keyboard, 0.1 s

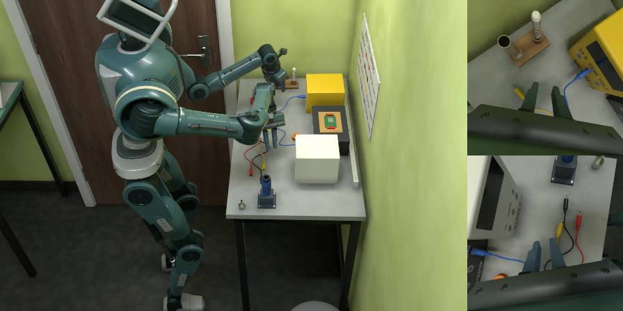R 58 1303 1381, 8 91 -40, -95 -6 -32, 18. L 115 1303 1736, 26 94 23, 62 2 -78, 27. Base. Camera 1376, -4 70 72, 100 6 0

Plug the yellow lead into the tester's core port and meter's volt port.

R> a5 s6 e3 L> a10 w4 q4
